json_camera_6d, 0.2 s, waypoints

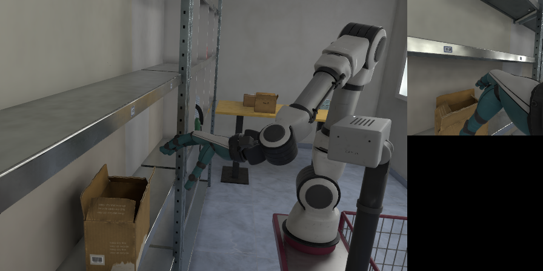R -62 71 786, -75 65 8, -52 -67 53, 96, tips 15 -12 123, 21 106 124, 4 106 125, -13 107 122. Camera 541, 5 -96 -27
{"arm": {"position": [-0.062, 0.071, 0.786], "rotation": [-0.404, -0.360, -0.841, -0.516, -0.669, 0.535], "gripper": 0.096, "thumb": [0.015, -0.012, 0.123], "index": [0.021, 0.106, 0.124], "middle": [0.004, 0.106, 0.125], "ring": [-0.013, 0.107, 0.122]}}

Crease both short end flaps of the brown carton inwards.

{"done": true}
